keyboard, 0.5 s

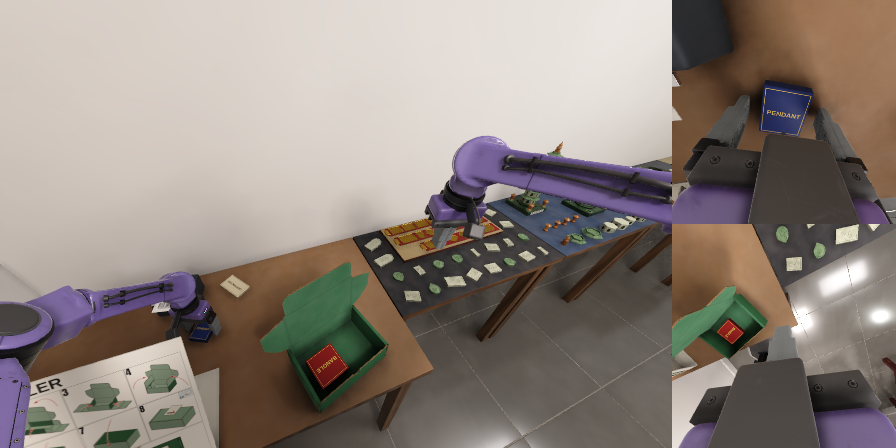R 235 382 410, -1 99 14, 100 0 8, 0. L -422 742 394, 0 100 0, 99 0 -11, 87. Base. Camera 764, 0 63 78, 100 0 0

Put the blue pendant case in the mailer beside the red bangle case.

L> f1
